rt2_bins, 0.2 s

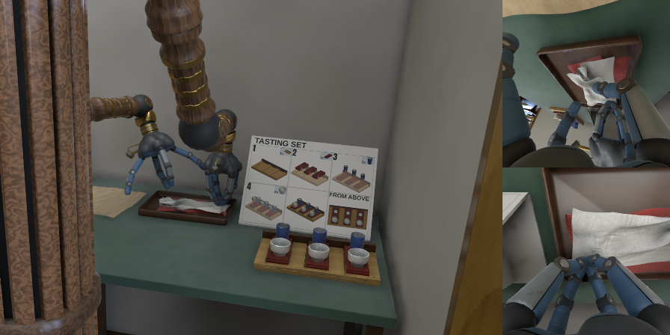R 754 -226 29, 0 0 -100, 71 70 0, 0, tips 0 -8 179, 11 0 180, 0 7 181, -11 -1 180. L 704 -49 89, -25 -45 -85, 75 47 -47, 40, tips 0 30 179, 139 0 161, 0 -30 179, -139 0 161. Base. Camera -776 -558 617, 95 14 -28, 17 -98 6

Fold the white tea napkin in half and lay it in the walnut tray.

0 128 128 128 128 128 128 255 128 128 128 128 128 128 128 128 128 128 128 128 127 127 126 138 126 137 203 128 128 128 128 128 128 128 128 128 128 128 128 128 128 128
